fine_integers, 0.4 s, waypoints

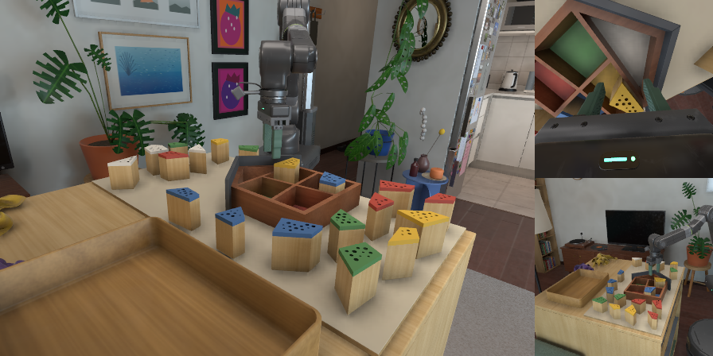R 626 168 128, 1 0 -100, -76 -65 -1, 59. Base. Camera 1394 466 354, -87 -35 -35, -38 93 2
62633,16835,12799,-28473,13111,-108,5918,0,0,0

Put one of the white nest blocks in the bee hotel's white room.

59832,4888,12828,-22992,21443,-129,5918,-1,3,-1
